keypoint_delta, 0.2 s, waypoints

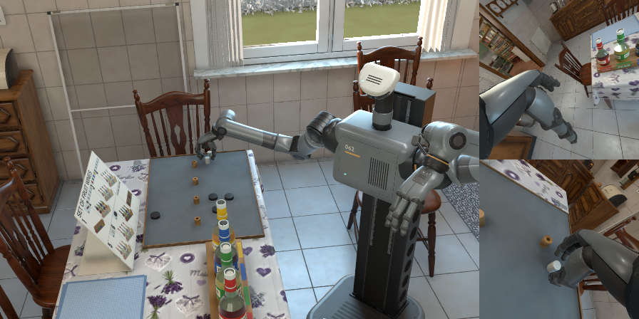R -206 1279 2091, 1 100 1, -96 0 28, 38, tips 17 20 124, 26 74 125, 6 74 125, -13 40 66. L 392 862 1085, -1 100 0, 78 1 62, 96, tips 17 13 122, 29 -106 123, 6 -107 125, -18 -107 121. Base. Camera 1321, -2 53 85, 100 4 0

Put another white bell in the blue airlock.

R500506500481500506519500495t500510500i499487500m500488500r500500500 L500500500 B500500500
